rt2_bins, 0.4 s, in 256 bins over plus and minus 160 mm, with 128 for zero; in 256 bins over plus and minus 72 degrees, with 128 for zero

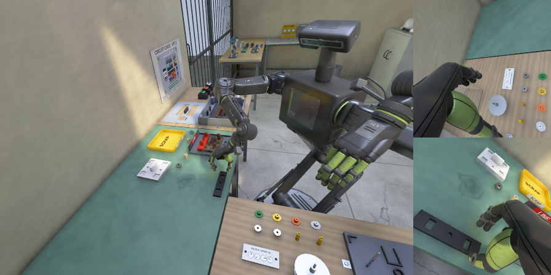R 492 -9 906, 3 5 -100, 79 -61 -1, 45, tips 15 17 124, 24 77 126, 7 77 125, -10 40 60, -22 40 54. L 337 373 1171, 0 0 -100, -100 0 0, 96, tips 15 12 123, 21 -106 124, 4 -106 125, -13 -107 122, -28 -104 102. Base. Camera 737 584 1537, -25 -78 -58, -93 36 -8

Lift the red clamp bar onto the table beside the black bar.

0 123 89 189 127 129 128 139 128 128 128 128 127 128 128 128 128 128 128 129 128 127 131 128 128 128 128 128 128 0 128 128 128 128 128 128 128 128 128 128 128 128 128 128 128 128 128 128
